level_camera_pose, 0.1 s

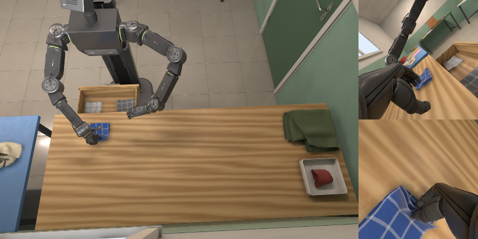R -529 1412 460, -3 83 56, 4 56 -83, 0, tips 12 30 106, 18 42 105, 3 44 106, -11 41 102, -24 42 92. L -278 1302 573, -34 94 -3, 94 35 7, 44, tips 12 -11 104, 18 -67 105, 3 -68 105, -11 -68 102, -24 -70 91. Base. Camera 2217, 0 92 38, 100 0 0
R368853365497583556504556417000t500500500i500500500m500500500r500500500l500500500 L431826393466594497594535507044t500500500i500500500m500500500r500500500l500500500 B500500500

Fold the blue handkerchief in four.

R368854364497589546504546411000t501501499i500506500m500503500r500507501l500506500 L430826393466594497594535507044t501501500
